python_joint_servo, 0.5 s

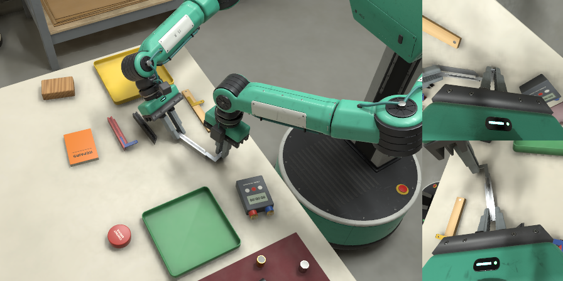R joints 68 18 -67 47 -76 82 -87, 737 -86 19, -19 62 -76, 95 30 1, 12. L joints 87 15 -103 77 -95 75 -99, 668 30 23, 8 2 -100, -30 95 0, 9. Torso joints 589. Camera 1124 644 1036, -35 -51 -79, -85 53 3
right.servo_j([1.187, 0.313, -1.168, 0.818, -1.324, 1.434, -1.511])
right.gripper.move(0.012)
left.servo_j([1.514, 0.261, -1.792, 1.341, -1.663, 1.309, -1.725])
left.gripper.move(0.009)
torso.move(0.589)

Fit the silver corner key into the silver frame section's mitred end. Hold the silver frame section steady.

right.servo_j([1.187, 0.311, -1.168, 0.815, -1.324, 1.435, -1.512])
right.gripper.move(0.000)
left.servo_j([1.512, 0.238, -1.789, 1.314, -1.659, 1.312, -1.729])
left.gripper.move(0.000)
